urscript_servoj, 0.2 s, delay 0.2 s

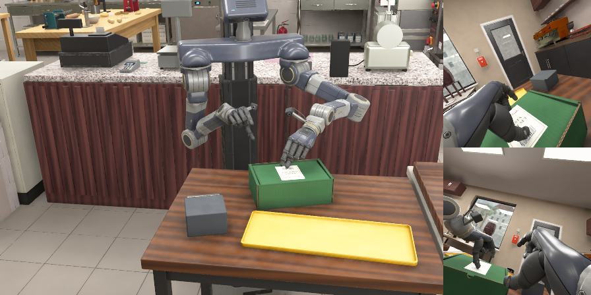R joints -3 -15 -32 133 -60 -30 57, 438 -58 181, 86 24 -44, 48 -14 86, 47, tips 15 4 125, 15 89 126, 6 44 74, -10 40 66, -22 39 60. L joints 37 70 -78 84 74 -32 11, 618 15 120, 22 -50 -84, -76 45 -47, 41, tips 15 -8 124, 15 -85 125, 6 -44 75, -10 -40 66, -22 -39 60. Torso joints 468. Base. Camera 2000 -395 775, -91 13 -38, 16 99 -4
servoj([-0.0481, -0.2582, -0.5562, 2.3283, -1.0406, -0.5209, 0.9866]) # right
rq_move(129) # right
set_thumb([0.015, 0.004, 0.125]) # right
set_index([0.015, 0.089, 0.126]) # right
set_middle([0.006, 0.044, 0.074]) # right
set_ring([-0.010, 0.040, 0.066]) # right
set_little([-0.022, 0.039, 0.060]) # right
servoj([0.6465, 1.2155, -1.3546, 1.4703, 1.2882, -0.5650, 0.1993]) # left
rq_move(145) # left
set_thumb([0.015, -0.008, 0.124]) # left
set_index([0.015, -0.085, 0.125]) # left
set_middle([0.006, -0.044, 0.075]) # left
set_ring([-0.010, -0.040, 0.066]) # left
set_little([-0.022, -0.039, 0.060]) # left
set_torso([0.468])
set_base([0.000, 0.000, 0.0000])

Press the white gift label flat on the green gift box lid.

servoj([-0.0698, -0.2910, -0.4507, 2.3645, -0.8790, -0.4569, 0.8342]) # right
rq_move(130) # right
set_index([0.014, 0.089, 0.126]) # right
set_middle([0.006, 0.043, 0.074]) # right
set_little([-0.021, 0.039, 0.059]) # right
servoj([0.6496, 1.1954, -1.3646, 1.4673, 1.2853, -0.5574, 0.1838]) # left
rq_move(144) # left
set_thumb([0.015, -0.007, 0.124]) # left
set_little([-0.021, -0.039, 0.059]) # left
set_base([0.000, 0.000, 0.0001])
